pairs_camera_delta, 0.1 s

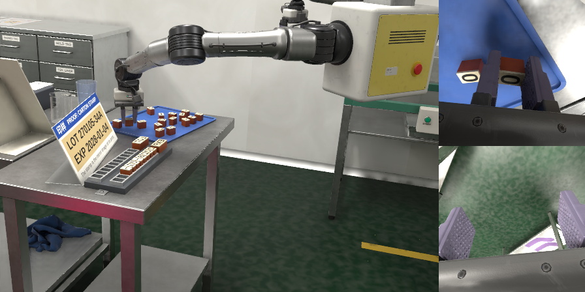R 305 -458 2068, -5 94 35, 86 -14 50, 94. L -309 -94 1715, -5 94 35, -97 4 -25, 26. Base. Camera 572, 5 -94 -35

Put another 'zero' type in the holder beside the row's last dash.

R: position x=+0 y=+0 z=+0 | L: position x=+3 y=-22 z=-26 rotation rx=+0.0 ry=+0.7 rz=+0.3 grip=-4 | base forward=+0 left=+0 turn_left=+0.0
